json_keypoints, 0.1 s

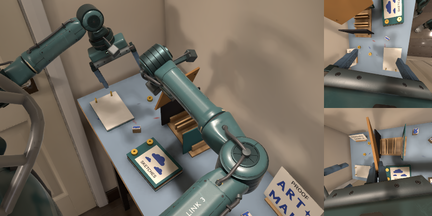R 586 -52 241, 43 10 -90, -31 -92 -25, 5. L 611 116 205, 7 -33 -94, -70 66 -28, 110. Base. Camera -27 -390 978, 56 33 -76, 47 -88 -4
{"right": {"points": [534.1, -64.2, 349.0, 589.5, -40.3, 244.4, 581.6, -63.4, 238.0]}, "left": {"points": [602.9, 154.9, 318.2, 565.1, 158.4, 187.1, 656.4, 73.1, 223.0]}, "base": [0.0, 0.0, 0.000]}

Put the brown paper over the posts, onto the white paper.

{"right": {"points": [534.2, -93.7, 370.2, 583.1, -53.9, 267.7, 578.5, -72.2, 260.3]}, "left": {"points": [601.9, 137.7, 359.3, 568.6, 128.6, 227.3, 650.9, 40.8, 276.6]}}
